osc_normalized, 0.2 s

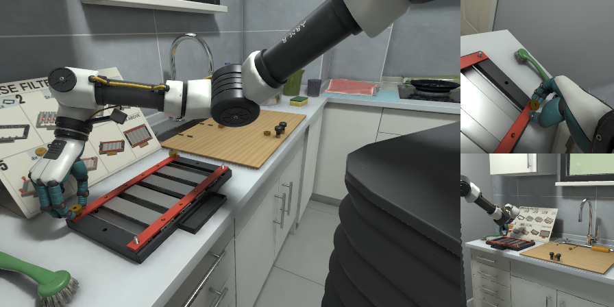R 484 -471 47, -1 -1 -100, 64 76 -1, 21, tips 15 28 124, 24 65 125, 6 62 126, -10 40 66, -21 40 59. Base. Camera 359 48 359, -36 -83 -43, -91 40 -2

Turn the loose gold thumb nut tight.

[-0.005, 0.003, 0.002, -0.003, 0.001, -0.511, 0.92, 0.006, 0.073, -0.019, -0.003, -0.036, -0.009, 0.001, -0.017, -0.014, 0.000, 0.000, -0.016, -0.001, 0.000, -0.013, 0.000, 0.000, 0.000]
